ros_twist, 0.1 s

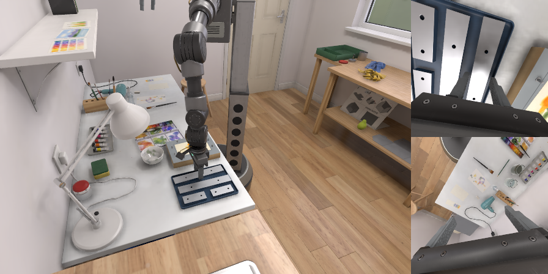R 451 -107 567, 15 6 -99, 24 97 10, 110. L 65 687 29, 0 -1 -100, 45 -89 1, 46. Base. Camera -41 1458 769, 8 -81 -58, -100 -9 0

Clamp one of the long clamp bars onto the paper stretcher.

right_twist: {linear: {x: 0.000, y: 0.000, z: 0.000}, angular: {x: 0.00, y: 0.00, z: 0.00}}
right_gripper: {position: 0.110}
left_twist: {linear: {x: -0.001, y: -0.002, z: -0.006}, angular: {x: 0.00, y: 0.00, z: 0.00}}
left_gripper: {position: 0.043}
cmd_vel: {linear: {x: 0.000, y: 0.000}, angular: {z: 0.00}}
